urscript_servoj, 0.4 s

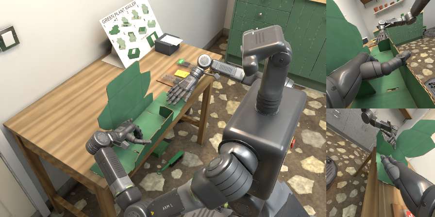R joints 21 52 -12 97 103 -77 -67, 422 -273 833, 7 28 -96, 19 94 29, 31, tips 55 104 74, 28 145 95, 5 153 102, -18 145 98, -40 122 85. L joints 42 24 -28 85 95 -84 -44, 455 65 859, -26 -41 -87, -19 91 -37, 14, tips 108 -30 72, 21 -57 126, 4 -61 125, -12 -66 121, -39 -120 89. Torso joints 255. Base. Camera -45 657 1767, 39 -61 -69, -85 -53 0
servoj([0.3674, 0.9094, -0.2127, 1.6848, 1.8006, -1.3455, -1.1648]) # right
rq_move(174) # right
set_thumb([0.055, 0.104, 0.074]) # right
set_index([0.028, 0.145, 0.095]) # right
set_middle([0.005, 0.153, 0.102]) # right
set_ring([-0.018, 0.145, 0.098]) # right
set_little([-0.040, 0.122, 0.085]) # right
servoj([0.7288, 0.4202, -0.4813, 1.4750, 1.6495, -1.4698, -0.7727]) # left
rq_move(218) # left
set_thumb([0.108, -0.030, 0.072]) # left
set_index([0.021, -0.057, 0.126]) # left
set_middle([0.004, -0.061, 0.125]) # left
set_ring([-0.012, -0.066, 0.121]) # left
set_little([-0.039, -0.120, 0.089]) # left
set_torso([0.255])
set_base([0.000, 0.000, 0.0000])

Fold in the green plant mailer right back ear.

servoj([0.7382, 0.7539, -0.3328, 1.1470, 1.7791, -1.5538, -1.3896]) # right
rq_move(175) # right
set_thumb([0.056, 0.104, 0.074]) # right
set_index([0.027, 0.144, 0.096]) # right
set_middle([0.005, 0.154, 0.102]) # right
set_little([-0.040, 0.123, 0.085]) # right
servoj([0.7181, 0.4103, -0.4786, 1.4379, 1.6650, -1.4743, -0.7975]) # left
rq_move(214) # left
set_thumb([0.105, -0.029, 0.078]) # left
set_ring([-0.012, -0.066, 0.122]) # left
